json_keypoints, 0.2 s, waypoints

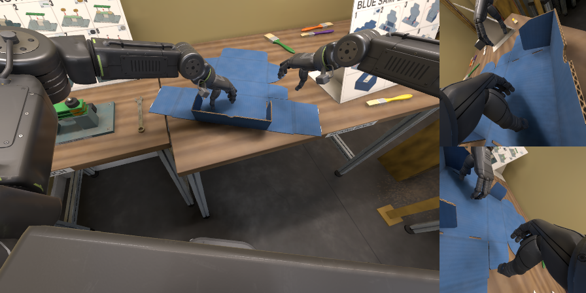R 637 -171 87, 19 3 -98, 64 75 15, 56, tips 13 5 104, 17 74 105, 3 74 105, -11 74 102, -23 75 92. L 576 42 28, 0 0 -100, -54 84 0, 60, tips 13 -3 104, 17 -75 105, 3 -76 105, -10 -76 102, -22 -75 92. Base. Head 6 57. Camera 123 7 466, 53 5 -84, 10 -99 0
{"right": {"points": [614.3, -174.3, 204.9, 613.0, -199.2, 81.5, 661.9, -142.0, 93.0], "thumb": [12.6, 5.3, 104.5], "index": [17.3, 74.1, 105.5], "middle": [3.0, 74.0, 105.2], "ring": [-10.6, 73.6, 102.4], "little": [-23.2, 75.3, 91.6]}, "left": {"points": [576.1, 42.1, 147.6, 554.5, 75.6, 27.6, 597.9, 8.4, 27.6], "thumb": [12.6, -2.8, 104.4], "index": [17.2, -75.1, 105.5], "middle": [3.4, -75.6, 105.4], "ring": [-10.3, -76.2, 102.4], "little": [-22.5, -74.8, 91.7]}, "base": [0.0, 0.0, 0.000], "head": [0.101, 1.001]}

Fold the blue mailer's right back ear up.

{"right": {"points": [652.9, -180.4, 168.4, 669.1, -212.8, 47.8, 707.5, -148.1, 59.6], "thumb": [12.6, 4.9, 104.4], "index": [17.3, 73.9, 105.5], "middle": [3.0, 73.4, 105.3], "ring": [-10.6, 73.8, 102.4], "little": [-23.2, 75.9, 91.8]}, "left": {"points": [582.9, 44.5, 132.1, 558.5, 76.4, 12.2, 607.2, 12.6, 12.1], "thumb": [12.2, -3.1, 105.0], "index": [17.2, -75.2, 105.5], "middle": [3.4, -75.7, 105.6], "ring": [-10.3, -76.0, 102.4], "little": [-23.1, -77.2, 90.7]}, "base": [0.0, 0.1, 0.000]}
